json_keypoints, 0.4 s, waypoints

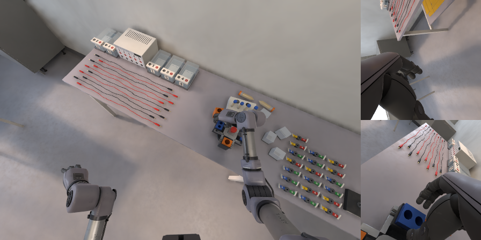R 491 -251 133, 2 -1 -100, 56 83 0, 48, tips 15 15 125, 23 78 126, 5 78 125, -11 40 65, -27 38 59. L 189 449 262, -34 69 -63, -94 -21 27, 96, tips 15 12 123, 26 -105 124, 5 -106 125, -16 -106 122, -40 -102 103. Base. Camera 216 -2 917, 36 -1 -93, -3 -100 0
{"right": {"points": [488.1, -249.5, 252.6, 471.8, -279.5, 132.6, 509.6, -223.0, 132.6], "thumb": [15.0, 15.3, 124.6], "index": [23.3, 78.2, 125.5], "middle": [5.0, 78.4, 125.2], "ring": [-11.3, 40.3, 65.3], "little": [-27.1, 37.6, 58.6]}, "left": {"points": [230.0, 365.4, 337.8, 134.5, 436.2, 277.5, 243.3, 460.9, 245.8], "thumb": [15.0, 12.0, 123.1], "index": [25.9, -105.5, 124.4], "middle": [5.0, -106.2, 125.3], "ring": [-16.1, -106.4, 121.7], "little": [-39.7, -102.0, 103.2]}, "base": [0.0, 0.0, 0.000]}

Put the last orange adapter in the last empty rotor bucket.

{"right": {"points": [543.3, -257.7, 271.6, 510.8, -272.9, 151.4, 578.1, -245.1, 151.8], "thumb": [15.0, 13.6, 124.5], "index": [23.3, 79.9, 125.5], "middle": [5.0, 80.3, 125.1], "ring": [-11.5, 40.2, 65.8], "little": [-27.1, 37.8, 59.4]}, "left": {"points": [230.0, 365.5, 338.1, 134.5, 436.3, 277.8, 243.3, 461.0, 246.0]}, "base": [-0.1, 0.3, 0.000]}
